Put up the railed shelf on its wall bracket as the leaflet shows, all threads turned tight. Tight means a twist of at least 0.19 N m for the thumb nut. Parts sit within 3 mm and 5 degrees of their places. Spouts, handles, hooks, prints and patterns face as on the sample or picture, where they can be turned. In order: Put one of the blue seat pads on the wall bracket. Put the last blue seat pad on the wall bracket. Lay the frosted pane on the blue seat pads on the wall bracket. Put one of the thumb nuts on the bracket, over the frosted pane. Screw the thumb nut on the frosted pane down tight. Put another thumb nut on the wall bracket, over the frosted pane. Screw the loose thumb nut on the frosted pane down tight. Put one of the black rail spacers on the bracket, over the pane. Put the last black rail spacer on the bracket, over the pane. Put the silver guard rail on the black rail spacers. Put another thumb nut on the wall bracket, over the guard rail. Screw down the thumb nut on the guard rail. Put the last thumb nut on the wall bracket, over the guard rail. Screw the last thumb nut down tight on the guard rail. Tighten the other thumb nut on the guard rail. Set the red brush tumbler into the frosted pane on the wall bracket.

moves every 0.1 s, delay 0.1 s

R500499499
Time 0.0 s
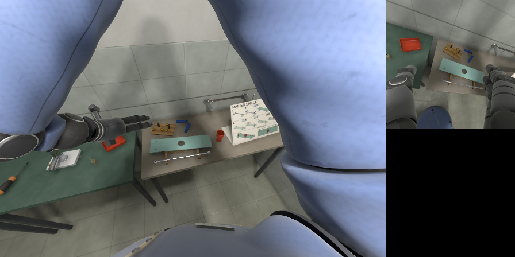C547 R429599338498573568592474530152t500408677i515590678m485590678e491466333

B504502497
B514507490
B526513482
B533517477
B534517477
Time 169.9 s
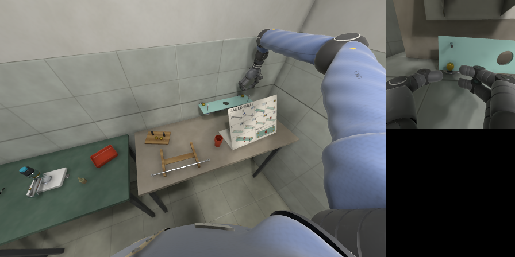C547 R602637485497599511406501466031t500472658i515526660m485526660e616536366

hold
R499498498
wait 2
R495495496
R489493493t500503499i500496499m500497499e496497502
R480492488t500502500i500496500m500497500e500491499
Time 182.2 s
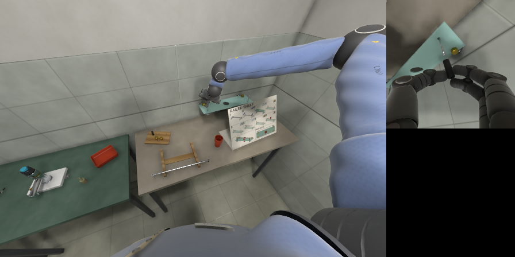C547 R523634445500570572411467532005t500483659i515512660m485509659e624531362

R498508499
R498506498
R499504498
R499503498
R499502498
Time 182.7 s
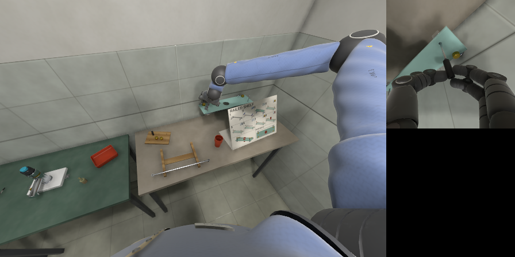C547 R523638445500570572411467532005t500483659i515512660m485509659e624534363

hold
hold
hold
R499502499e501500499
R499507499
R499513499
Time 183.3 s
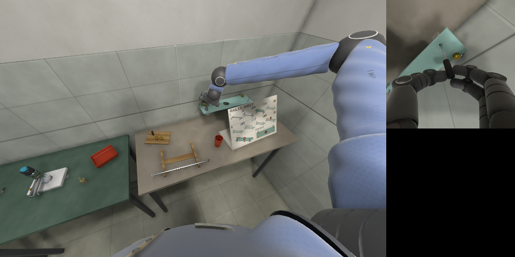C547 R523639445500570572411467532005t500483659i515512660m485509659e623534363

R499518498
R499519498
R499516499
R499512499
R499507498500499500500e502505500
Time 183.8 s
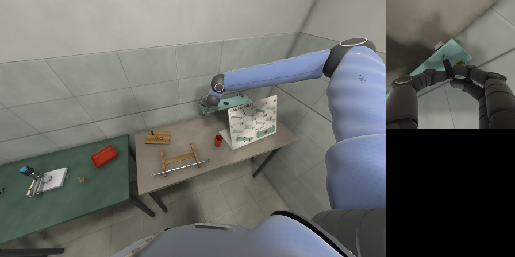C547 R523648445500570572411467532005t500483659i515512660m485509659e622539364

hold
R499499499
hold
hold
Ri500498498
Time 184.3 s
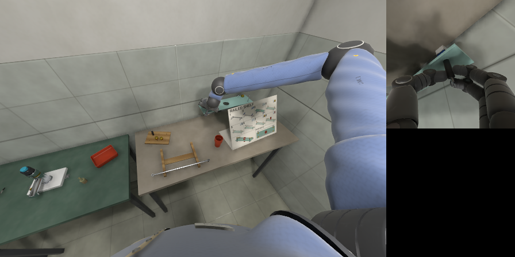C547 R523651445499570572411467531005t500483659i515512660m485509659e623540364

Rt500501500i500499500
R499498498t500499500i500501500m500501500
Rt500497500i500502500m500503500
Rt500496500i500503500m500504500
Rt500495500i500504500m500505500
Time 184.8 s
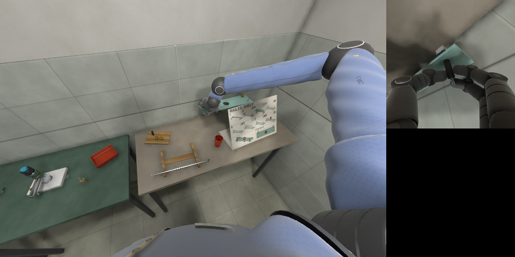C547 R523651445499570572411467531009t500481659i515514660m485512659e623540364

Rt500493500i500510500m500511501
Ri500508500m500510501
Rt500497499
Rm500504500
hold
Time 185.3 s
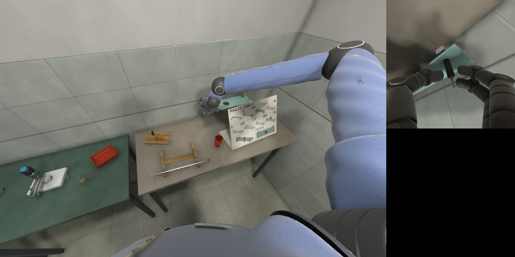C547 R523651445499570572411467531026t500474658i515523661m485523660e623540364

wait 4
R499496496
R499492493
R499486488
R499480483
R499478481e502488498
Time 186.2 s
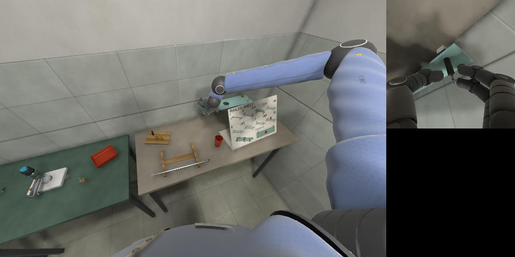C547 R523647441499570572411467531026t500474658i515523661m485524660e624538363

R499479483
R499484488
R499490493
R499495497
R498497498
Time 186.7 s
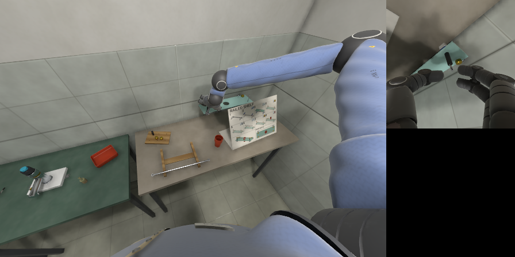C547 R523639435499570572411467531026t500474658i515523661m485524660e625533362

hold
hold
R495500497t500502500i500499499m500499500
R489502496
R478506493
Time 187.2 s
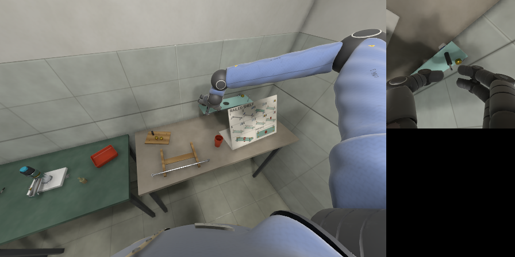C547 R522639435499570572411467531026t500475658i515523660m485523660e624533362

R469509491e473505515
R460513489500497502500e475509514
R454515487500494505500e482514511
R453516485500493506500e488519507
R452516485500492507500e492523505
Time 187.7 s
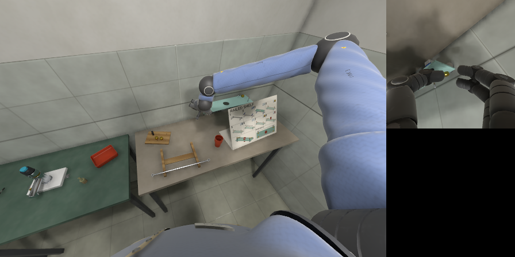C547 R502646429492570571411463526024t500476658i515523660m485523660e609538371

R451515486500491507500e493524505
R450516485500491507500e491523504
R450516486501491507500e490522505
R451515486501492506500e486522506
R450515485500493503500e473518509
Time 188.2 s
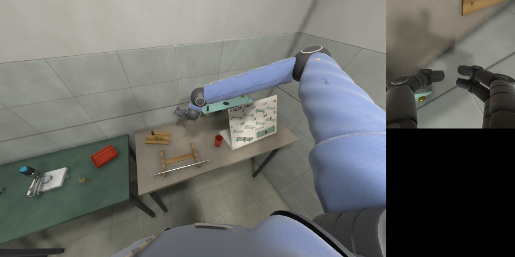C547 R475656421474568569413453513024t500476658i515522660m485523660e599550375

R449514485499494499500e459513513
R449514486498495496500e449510512
R449514485497496494500e443509513
R449513486497497493500e437508510
R449514486497497492500e435509508
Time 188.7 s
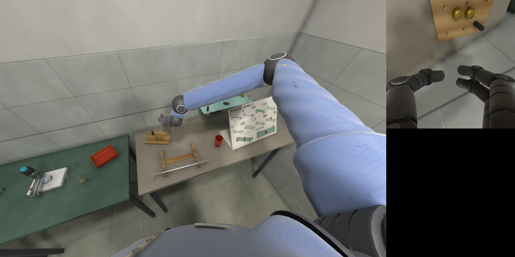C547 R451664414471571564410457507024t500476658i515522660m485523660e577554380

R450515486497497491500e434510504
R452515486497497492500e437510499
R459514488498498494500e449512498
R468514490498499496500e460512496
R480511494
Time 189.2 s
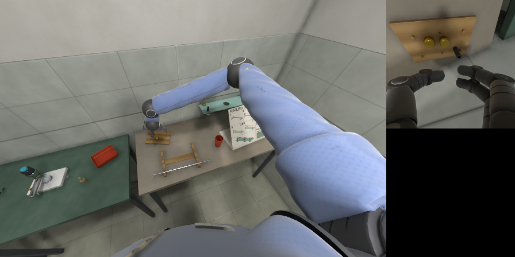C547 R426673407478578559405470503024t500476658i515522660m485523660e543559381

R489508497500500499500
R496504498
hold
hold
R499502501500499500500
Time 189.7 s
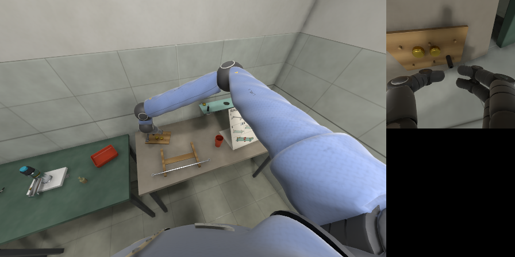C547 R420676405480579558404472504024t500476658i515522660m485523660e535561380

R498506504
R497513508
R496517512500499501500
R495518512e499511498
R496515511
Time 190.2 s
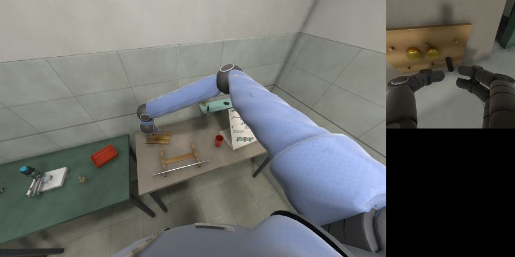C547 R419683410478579557404472502024t500476658i515522660m485523660e536566380

R496510507
R498506504
R498502501
hold
hold
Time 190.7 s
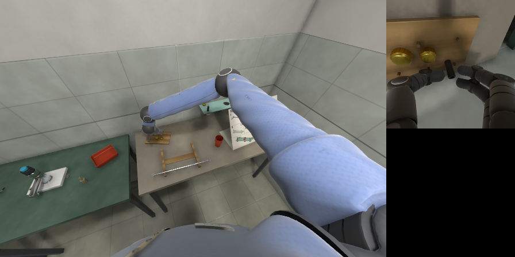C547 R417688413478579557404472502024t500476658i515522660m485523660e535568379

R500499499t500503500i500496500m500496500
Rt500504500m500495500
Rt500504500i500496500m500495500
Rt500504500i500495500m500495500
Rm500495500
Rt500503500i500496500m500495500
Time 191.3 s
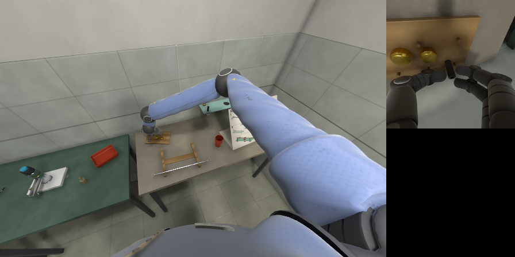C547 R418688413478579557404472502013t500481659i515517660m485517660e535568379

Rt500503500i500495500m500495500
Rt500504500m500495500
Rt500499500i500500501m500495500
Ri500501500m500495500
Rt500501499i500498499m500500499
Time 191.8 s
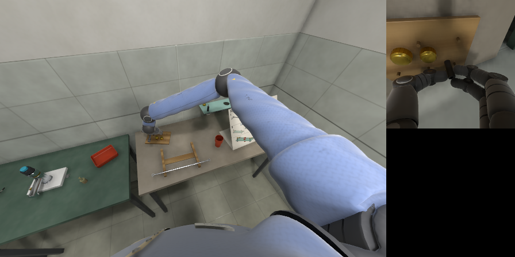C547 R418688413478579557404472502006t500483659i515514661m485509660e535568380

Rt500503498m500501499
Rt500504499i500496499m500501499
hold
hold
R499496499
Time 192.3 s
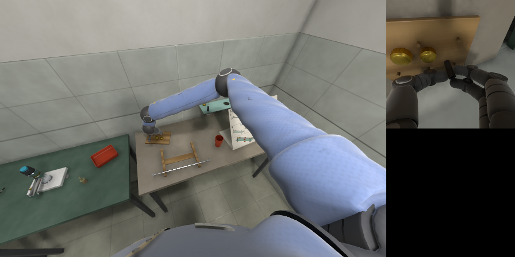C547 R418688413478579557404472502004t500485658i515514661m485509659e535568380

R499493498
R500490496
R501487494
R502484490
R504483488e503491501
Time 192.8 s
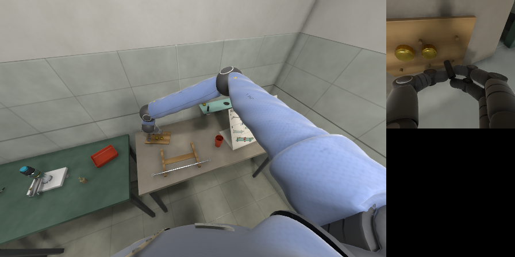C547 R418683412478579557404471502004t500485658i515514661m485509659e537566380

R503486490e500491500
R501491494
R500496496
hold
hold
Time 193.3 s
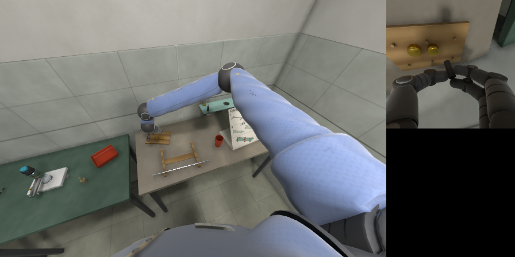C547 R420679408478579557404471502004t500485658i515514661m485509659e537563380

R501494500
R504488501
R510481505
R517476509
R527472514501498500500e534479503
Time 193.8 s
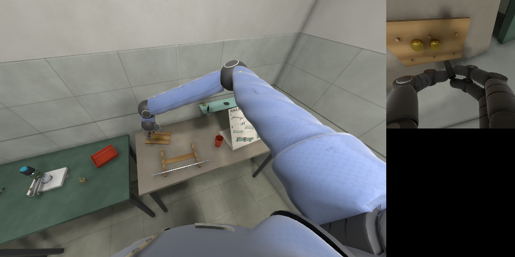C547 R423673410478579557404472502004t500485658i515514661m485509659e543558381

R535472518501496500500e545475502
R541473520502493500500e557478501
R543477519503491500500e562483498
R544479520503490500500e565484493
R544481520503489500500e566487490
